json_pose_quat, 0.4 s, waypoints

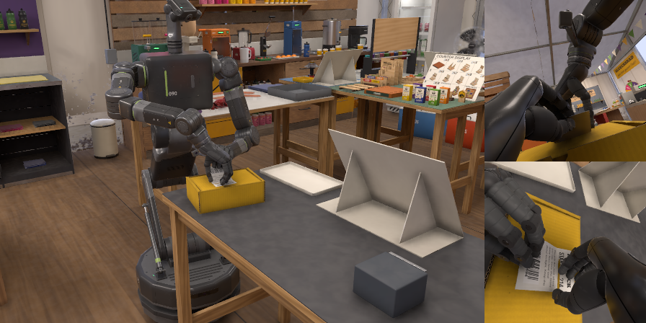R 594 -34 96, -4 -10 -99, 38 92 -11, 23, tips 15 27 125, 21 64 125, 4 65 125, -12 67 122, -27 69 109. L 523 -13 114, 85 -42 -32, -38 -5 -93, 0, tips 15 -41 125, 21 -54 125, 3 -55 126, -12 -54 121, -28 -53 109. Base. Camera 1940 -492 643, -88 36 -32, 38 92 -2
{"right": {"position": [0.594, -0.034, 0.096], "rotation": [0.011, -0.195, -0.979, 0.054], "gripper": 0.023, "thumb": [0.015, 0.027, 0.125], "index": [0.021, 0.064, 0.125], "middle": [0.004, 0.065, 0.125], "ring": [-0.012, 0.067, 0.122], "little": [-0.027, 0.069, 0.109]}, "left": {"position": [0.523, -0.013, 0.114], "rotation": [0.254, -0.501, 0.641, -0.524], "gripper": 0.000, "thumb": [0.015, -0.041, 0.125], "index": [0.021, -0.054, 0.125], "middle": [0.003, -0.055, 0.126], "ring": [-0.012, -0.054, 0.121], "little": [-0.028, -0.053, 0.109]}, "base": [0.000, 0.000, 0.000]}

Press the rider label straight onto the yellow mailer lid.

{"right": {"position": [0.593, -0.035, 0.089], "rotation": [0.013, -0.195, -0.979, 0.060], "gripper": 0.029, "index": [0.021, 0.073, 0.127], "middle": [0.004, 0.070, 0.126]}, "left": {"position": [0.521, -0.013, 0.115], "rotation": [0.253, -0.501, 0.641, -0.524], "gripper": 0.012, "thumb": [0.015, -0.031, 0.125], "index": [0.021, -0.063, 0.125], "middle": [0.003, -0.062, 0.126], "ring": [-0.012, -0.063, 0.121], "little": [-0.028, -0.064, 0.109]}}
